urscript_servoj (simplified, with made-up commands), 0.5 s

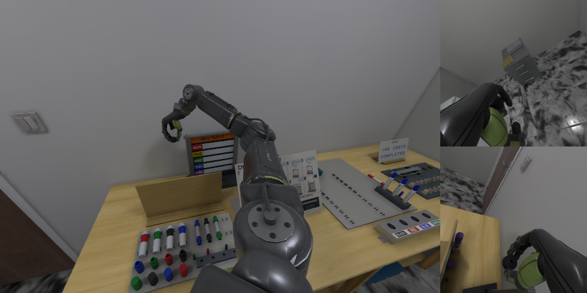R joints 81 78 -59 69 93 -75 -19, 498 -565 344, 1 2 -100, 99 15 1, 22, tips 14 28 124, 24 65 126, 6 64 125, -10 43 56, -22 41 51. L joints 101 71 -85 76 62 -85 52, 521 566 351, -2 -3 -100, -66 -75 4, 19, tips 17 -23 106, 17 -71 108, 6 -44 74, -10 -40 66, -21 -39 60. Torso joints 466. Base. Head -66 31. Camera 59 -83 677, 34 -78 -52, -91 -40 0
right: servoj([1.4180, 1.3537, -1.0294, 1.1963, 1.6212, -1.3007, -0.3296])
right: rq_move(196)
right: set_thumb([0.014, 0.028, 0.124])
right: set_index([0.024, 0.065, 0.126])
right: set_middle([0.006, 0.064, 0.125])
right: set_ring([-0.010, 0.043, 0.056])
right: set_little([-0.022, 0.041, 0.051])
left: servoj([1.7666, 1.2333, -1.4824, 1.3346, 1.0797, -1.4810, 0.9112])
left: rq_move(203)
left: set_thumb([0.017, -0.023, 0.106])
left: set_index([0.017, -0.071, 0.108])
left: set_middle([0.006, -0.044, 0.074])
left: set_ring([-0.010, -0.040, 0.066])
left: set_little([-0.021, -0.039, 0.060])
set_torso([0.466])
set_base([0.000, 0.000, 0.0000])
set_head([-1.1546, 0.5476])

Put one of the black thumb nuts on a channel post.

right: servoj([1.4345, 1.3446, -1.0189, 1.1300, 1.5870, -1.3098, -0.3240])
right: rq_move(236)
right: set_thumb([0.016, 0.041, 0.120])
right: set_index([0.022, 0.056, 0.123])
right: set_middle([0.006, 0.060, 0.123])
right: set_ring([-0.011, 0.043, 0.055])
right: set_little([-0.021, 0.041, 0.052])
left: set_middle([0.006, -0.044, 0.073])
left: set_ring([-0.010, -0.041, 0.065])
set_base([0.000, 0.000, 0.0002])
